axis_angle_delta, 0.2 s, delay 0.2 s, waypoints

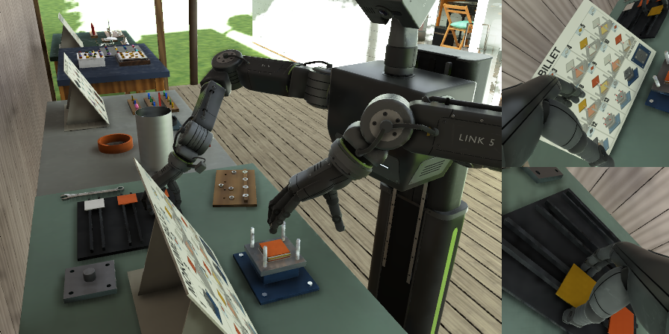R 493 -329 24, 0 0 -100, 97 -23 0, 56, tips 12 5 105, 20 73 106, 6 73 106, -8 33 55, -18 32 50. L 458 199 243, 0 0 -100, -77 64 0, 81, tips 13 10 103, 18 -89 104, 3 -90 105, -11 -90 102, -24 -88 86. Base. Camera 854 658 619, -49 -76 -42, -84 54 0

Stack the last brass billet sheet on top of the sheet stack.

right position: 0.0 0.0 0.0; rotation: -0.08 -0.98 0.16 0.1; gripper: 4.9; thumb: 0.0 0.3 0.0; index: 0.0 -0.3 0.0; middle: 0.0 -0.5 0.0; ring: 0.0 0.0 0.0; little: 0.0 0.0 0.0
left position: 0.0 0.0 0.0; rotation: -0.34 -0.94 0.06 0.3
base: 0.0 0.1 0.0
